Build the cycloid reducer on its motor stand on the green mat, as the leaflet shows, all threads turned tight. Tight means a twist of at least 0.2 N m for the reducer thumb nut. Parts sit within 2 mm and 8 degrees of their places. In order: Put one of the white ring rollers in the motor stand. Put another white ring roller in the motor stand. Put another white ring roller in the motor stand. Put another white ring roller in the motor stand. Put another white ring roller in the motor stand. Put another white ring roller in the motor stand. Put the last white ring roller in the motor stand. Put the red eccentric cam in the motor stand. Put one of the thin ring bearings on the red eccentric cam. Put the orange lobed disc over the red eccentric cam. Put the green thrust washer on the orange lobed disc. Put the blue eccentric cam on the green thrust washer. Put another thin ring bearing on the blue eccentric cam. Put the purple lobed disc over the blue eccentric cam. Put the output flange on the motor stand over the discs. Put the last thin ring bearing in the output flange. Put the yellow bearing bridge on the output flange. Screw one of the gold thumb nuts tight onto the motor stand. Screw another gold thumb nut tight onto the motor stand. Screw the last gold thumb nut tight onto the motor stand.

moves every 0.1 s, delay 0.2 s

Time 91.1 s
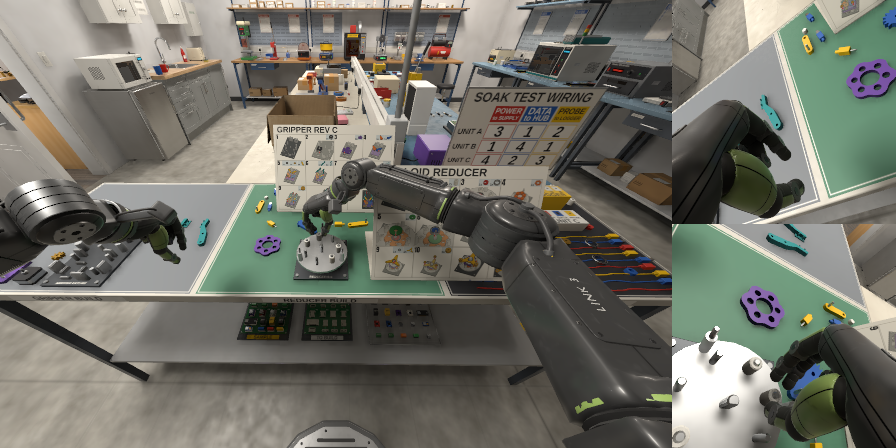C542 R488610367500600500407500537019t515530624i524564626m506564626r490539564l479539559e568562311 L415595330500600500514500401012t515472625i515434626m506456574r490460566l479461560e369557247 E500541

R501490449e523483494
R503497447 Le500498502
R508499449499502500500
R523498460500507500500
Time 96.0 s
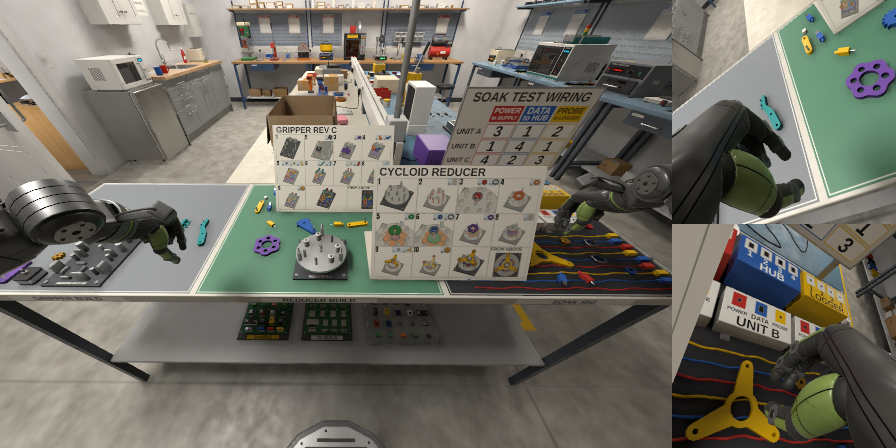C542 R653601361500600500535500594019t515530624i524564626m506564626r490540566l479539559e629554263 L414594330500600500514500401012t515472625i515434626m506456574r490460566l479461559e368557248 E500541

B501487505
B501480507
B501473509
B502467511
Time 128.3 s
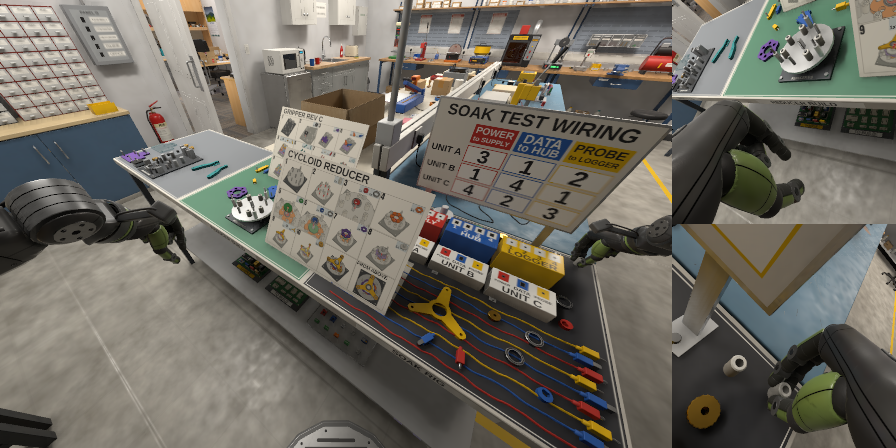C542 R673624352500600500540500592007t515537624i524557626m506560625r490540559l479540554e628562265 L414594330500600500514500401012t515472625i515434626m506456574r490460566l479461559e368557248 E500541

R478469476r499501498l500501498
R470474468501502500500
R466479464500503500500
R464481462r500502499
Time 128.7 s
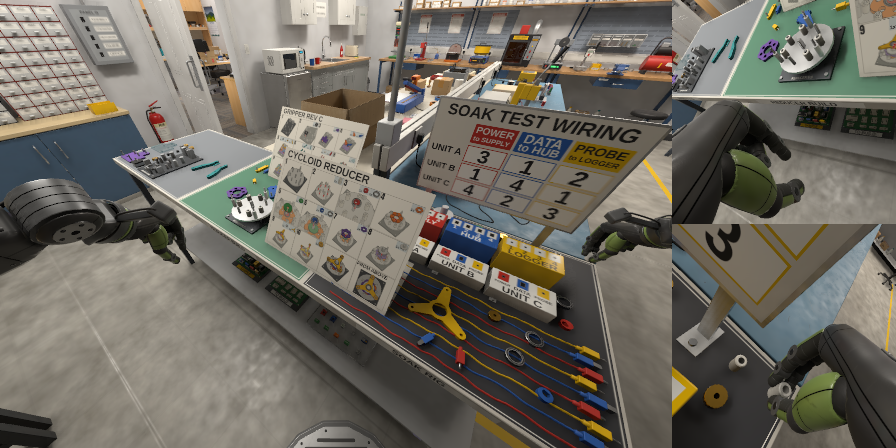C542 R667612345501600500541500591007t515537624i524557626m506560625r490541557l478541552e632557253 L414594330500600500514500401012t515472625i515434626m506456574r490460566l479461559e368557248 E500541

R462482465500502501500
R459482468500502501500
R456483475e499505476 Le500499500
R452484483499501501500
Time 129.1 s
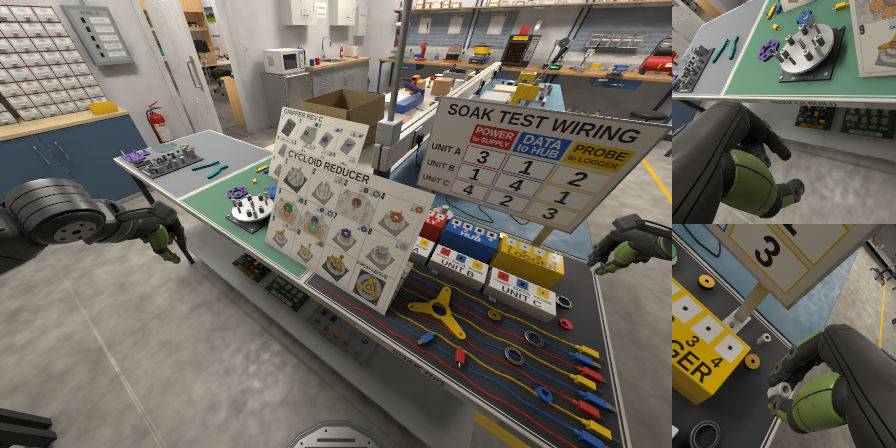C542 R651604329501600501545499589007t515537624i524557626m506560625r490543556l478542551e635557232 L414594330500600500514500401012t515472625i515434626m506456574r490460566l479461559e368557248 E500541

R449485490
R447485495
R447486498
R446486499
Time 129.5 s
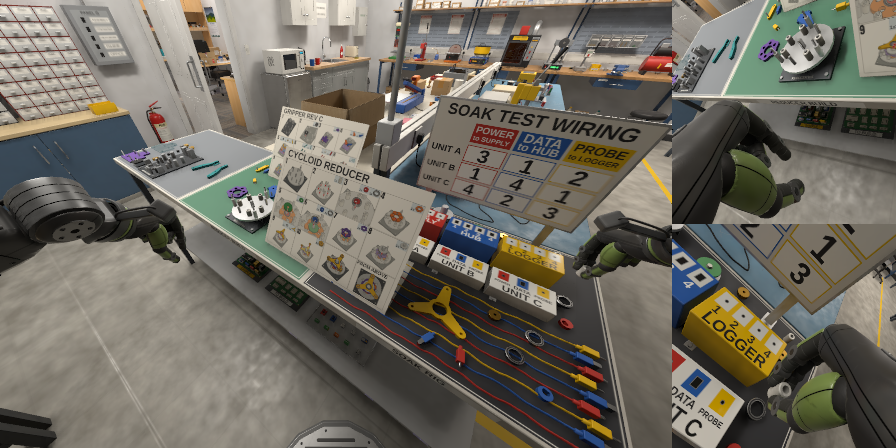C542 R630597322501600501546499589007t515537624i524557626m506560625r490543556l478542551e635558225 L414594330500600500514500401012t515472625i515434626m506456574r490460566l479461559e368556248 E500541

R447487498
R447486497
R447486497
R448486498e495490538
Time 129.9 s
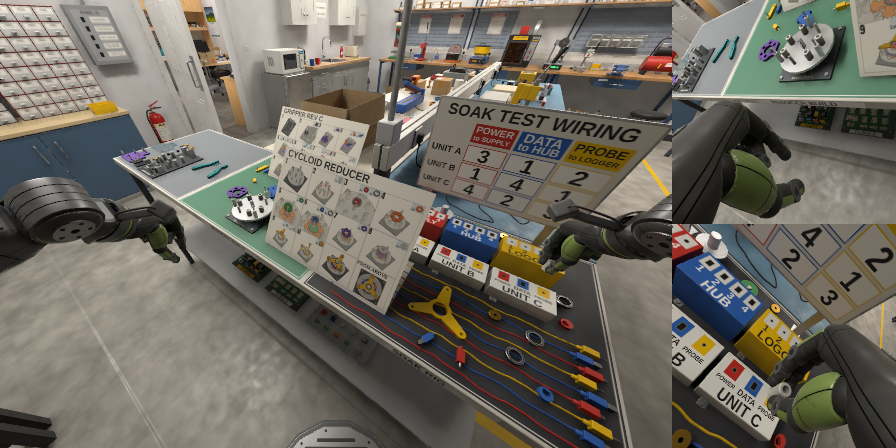C542 R607591321500600500546500589007t515537624i524557626m506560625r490543556l478542551e635556233 L414594330500600500514500401012t515472625i515434626m506456574r490460566l479461559e368556248 E500541

R447486498e494485542
R448486498
R448487497
R448486497
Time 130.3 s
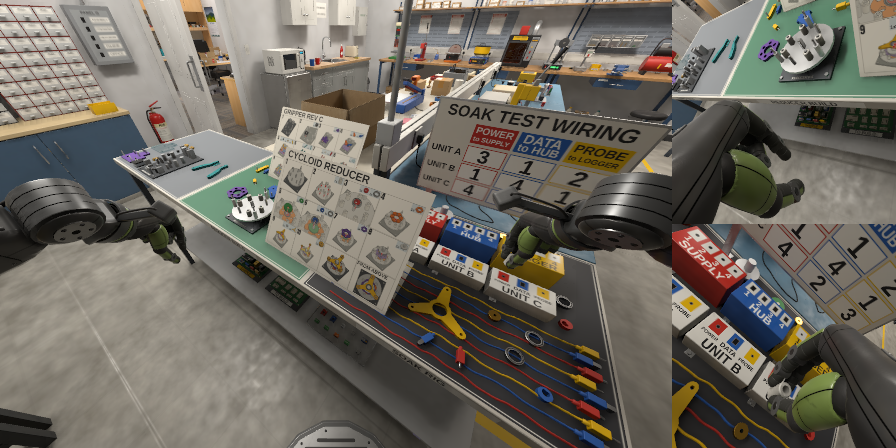C542 R584586320501600500546500589007t515537624i524557626m506560625r490543556l478542551e633552250 L414594330500600500514500401012t515472625i515434626m506456574r490460566l479461559e368556248 E500541

R448486497
R448487498e468472547
R448491501500500501500e462462540
R447497504e456460536
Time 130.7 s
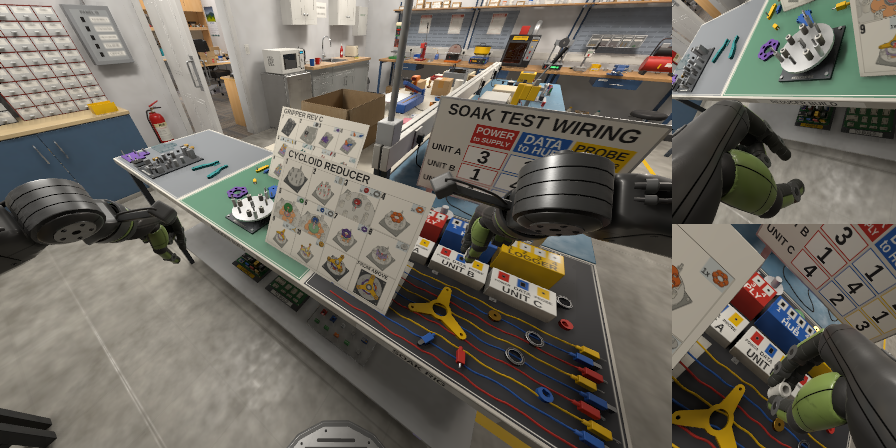C542 R561580319501600500546500589007t515537624i524557626m506560625r490543556l478542551e624544272 L414594330500600500514500401012t515472625i515434626m506456574r490460566l479461559e368556248 E500541

R448505508e452468534
R452511512e452483532
R453515514500501501500
R453517515
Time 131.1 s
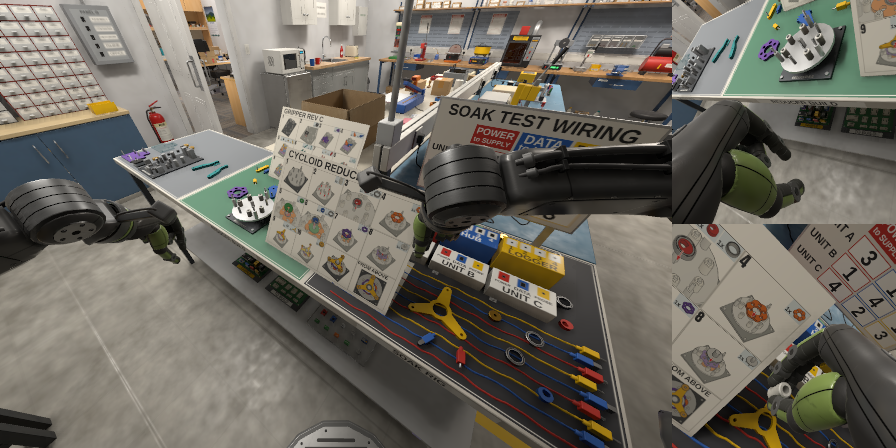C542 R538580322501600500546500589007t515537624i524557626m506560625r490543556l478542551e605529289 L415595330500600500514500401012t515472625i515434626m506456574r490460566l479461559e369556248 E500541

R453517515
R453516515501501500500
R453516515e450507518
R454516515e452508513
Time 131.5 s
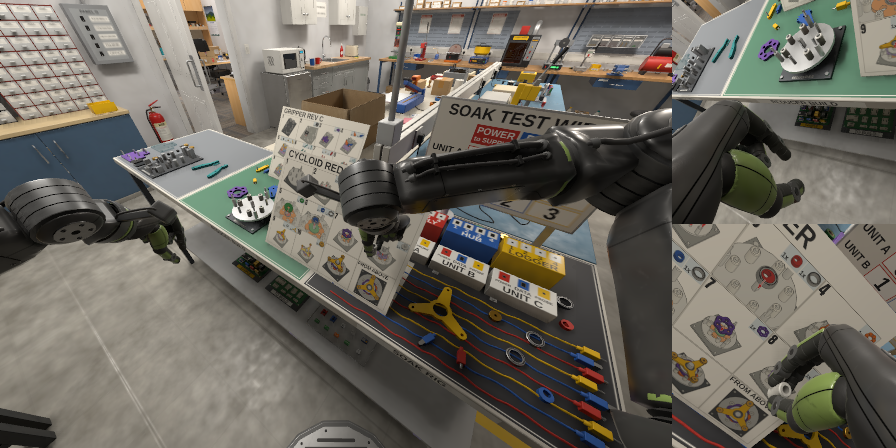C542 R517588329501600499548500588007t515537624i524557626m506560625r490543556l478542551e583529302 L415594330500600500514500401012t515472625i515434626m506456574r490460566l479461559e369556247 E500541

R454516515500501501500e452512510
R456516515e453514507
R462513513e460517505
R470510510e469521504
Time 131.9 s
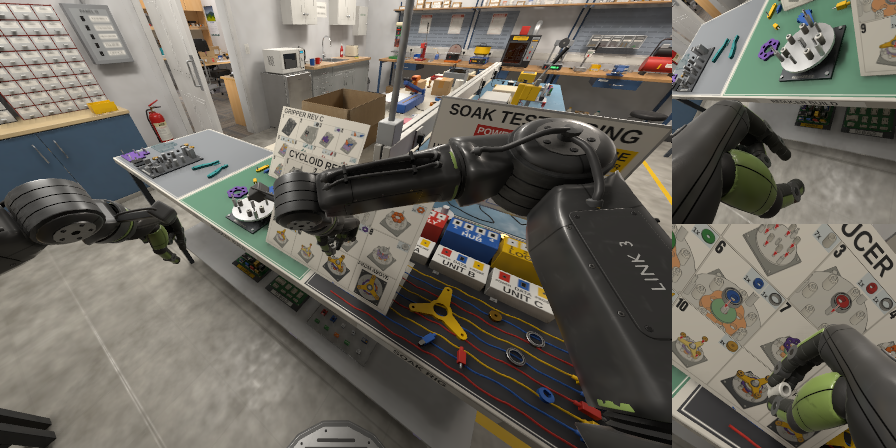C542 R496595336501600499549500587007t515537624i524557626m506560625r490543556l478542551e561533308 L415594330500600500514500401012t515472625i515434626m506456574r490460566l479461559e369556247 E500541

R481506506e480517502
R493502502e491509501
hold
hold
